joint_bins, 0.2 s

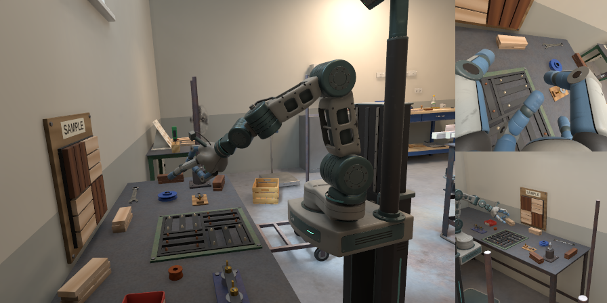R joints -75 85 2 124 38 6 124, 492 -117 217, 45 -70 -56, -88 -47 -12, 155, tips 0 -87 158, 41 0 158, 0 87 157, 13 0 136. Torso joints 543. Base. Camera 659 839 467, -29 -94 -19, -95 30 -6

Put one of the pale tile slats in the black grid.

137 110 143 110 120 138 118 247 128 128 128 128 128 128 128 128 128 128 128 128 128 128 128 128
